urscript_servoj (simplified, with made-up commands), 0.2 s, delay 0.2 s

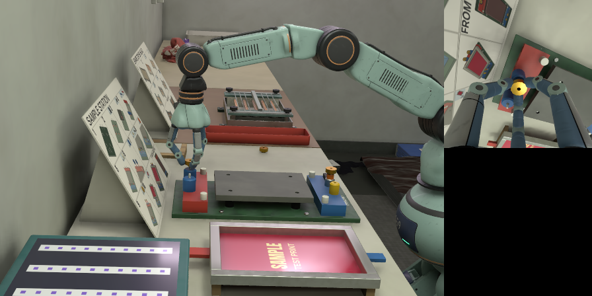R joints -7 46 46 -1 78 -165, 633 74 94, -1 0 -100, -99 13 1, 21, tips 0 -18 146, 17 10 146, -15 9 146. Torso joints 208. Base. Camera 628 1444 561, -5 -95 -30, -100 4 5
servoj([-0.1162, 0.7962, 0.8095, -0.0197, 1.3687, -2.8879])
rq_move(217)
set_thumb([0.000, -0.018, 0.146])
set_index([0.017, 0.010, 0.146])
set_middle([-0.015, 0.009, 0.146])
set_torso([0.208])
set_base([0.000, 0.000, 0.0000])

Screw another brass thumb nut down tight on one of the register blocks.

servoj([-0.1160, 0.7991, 0.8185, -0.0195, 1.3565, -2.8879])
rq_move(244)
set_thumb([0.000, -0.007, 0.141])
set_index([0.000, 0.001, 0.137])
set_middle([-0.001, 0.003, 0.138])
